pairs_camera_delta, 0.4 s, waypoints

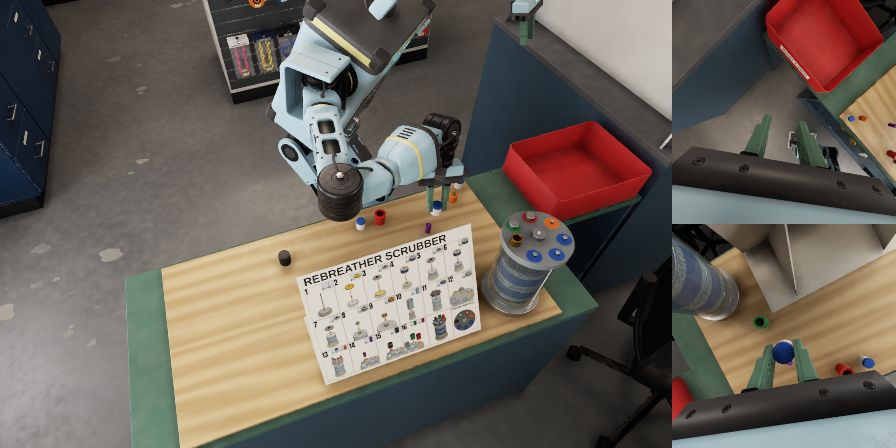R 265 -48 1151, 7 85 52, -100 9 -1, 25. L 576 -562 1326, 25 72 65, -60 64 -48, 34. Base. Camera 1084, -5 -62 -78

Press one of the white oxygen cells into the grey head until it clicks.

R: position x=+82 y=-11 z=-143 rotation rx=-1.7 ry=-16.9 rz=-21.6 grip=-10 | L: position x=+0 y=+0 z=+0 | base forward=+0 left=+0 turn_left=+0.0
